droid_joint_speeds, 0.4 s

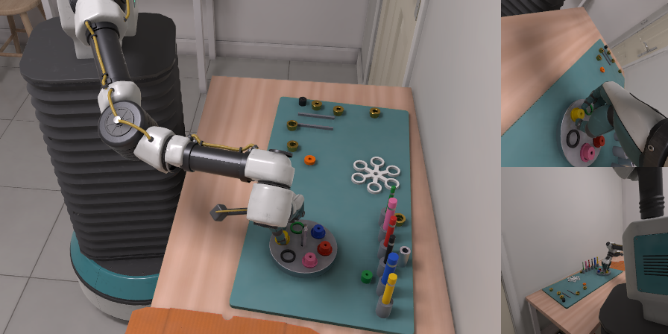R joints 21 65 64 99 -93 -106, 391 -579 54, 21 -3 -98, 17 99 0, 12, tips 15 28 124, 16 65 125, 7 44 63, -10 43 56, -22 42 51. Torso joints 315. Base. Camera 257 -1328 970, 6 72 -69, 100 -8 0

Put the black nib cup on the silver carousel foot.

[-0.36, 0.20, 0.81, 0.23, 0.41, 0.82, 0.74, 0.000, -0.017, 0.000, -0.002, 0.016, 0.000, -0.002, -0.002, 0.026, 0.001, -0.008, 0.018, 0.001, -0.004, 0.013, 0.000, 0.000, 0.000, 0.000]
